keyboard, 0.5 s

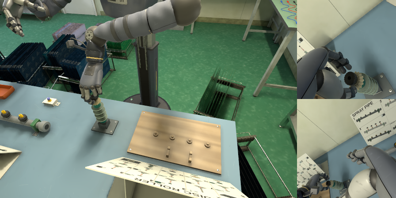R -449 241 650, 78 44 -45, -60 33 -73, 96, tips 15 -12 123, 21 106 124, 4 106 125, -13 107 122, -28 104 102. L -238 478 477, -1 100 1, 23 -1 97, 35, tips 15 -22 124, 24 -72 126, 7 -72 125, -10 -40 66, -21 -39 60. Base. Camera 676, -3 73 69, 100 4 0

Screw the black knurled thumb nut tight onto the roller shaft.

L> f1 w1 q59
